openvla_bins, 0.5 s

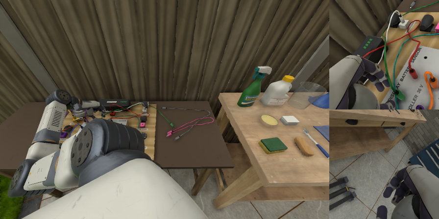R 538 467 24, 0 73 68, 85 -36 38, 6, tips 18 32 106, 18 62 108, 7 44 74, -10 40 66, -22 39 59. L -381 46 745, 11 76 64, -53 59 -61, 22, tips 15 -29 124, 24 -67 125, 6 -67 125, -10 -41 65, -22 -39 59. Base. Head 58 43. Camera 1448, 0 -73 -69

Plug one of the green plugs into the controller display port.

128 128 128 128 128 128 18 128 128 128 128 128 128 128 128 128 128 128 128 128 128 128 137 142 134 128 101 105 65 128 131 129 128 128 128 128 127 128 128 128 128 128 128 128 128 128 128 128 128
